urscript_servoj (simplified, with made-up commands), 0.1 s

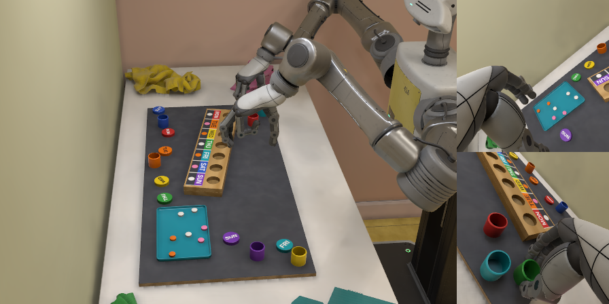R joints 58 96 -64 140 63 -47 47, 521 -310 42, 0 0 -100, 91 42 0, 30, tips 15 27 135, 26 73 136, 7 73 136, -11 43 72. L joints 78 83 -40 117 86 -89 50, 596 331 289, 0 0 -100, -100 8 0, 78, tips 11 -5 134, 25 -100 136, 6 -99 135, -11 -43 71. Torso joints 553. Base. Camera 748 1506 1015, -7 -84 -54, -100 8 0
right: servoj([1.0042, 1.6832, -1.1236, 2.4485, 1.0957, -0.8160, 0.8282])
right: rq_move(181)
right: set_thumb([0.015, 0.027, 0.135])
right: set_index([0.026, 0.073, 0.136])
right: set_middle([0.007, 0.073, 0.136])
right: set_ring([-0.011, 0.043, 0.072])
left: servoj([1.3667, 1.4459, -0.6990, 2.0502, 1.5087, -1.5596, 0.8646])
left: rq_move(62)
left: set_thumb([0.011, -0.005, 0.134])
left: set_index([0.025, -0.100, 0.136])
left: set_middle([0.006, -0.099, 0.135])
left: set_ring([-0.011, -0.043, 0.071])
set_torso([0.553])
set_base([0.000, 0.000, 0.0000])

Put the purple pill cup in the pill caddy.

right: servoj([1.0044, 1.6825, -1.1238, 2.4485, 1.0953, -0.8171, 0.8284])
right: rq_move(218)
right: set_thumb([0.015, 0.031, 0.134])
right: set_index([0.025, 0.070, 0.135])
right: set_middle([0.007, 0.073, 0.135])
right: set_ring([-0.011, 0.044, 0.069])
left: servoj([1.2469, 1.5063, -0.6814, 2.0851, 1.5110, -1.4373, 0.7812])
left: rq_move(98)
left: set_thumb([0.013, -0.014, 0.134])
left: set_index([0.025, -0.095, 0.135])
left: set_middle([0.006, -0.089, 0.135])
left: set_ring([-0.011, -0.043, 0.072])
set_base([0.000, 0.000, 0.0001])
